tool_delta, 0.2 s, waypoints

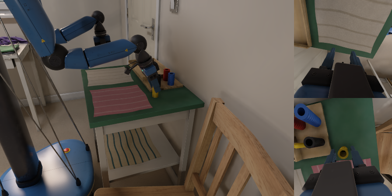R 45 401 841, 36 93 12, 33 -1 -94, 48. L -258 361 1198, 9 100 3, -95 9 -31, 50. Base. Camera 1251, 1 48 88, 100 -1 0

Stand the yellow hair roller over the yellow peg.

R500500500500500500460 L500500500 B500500500
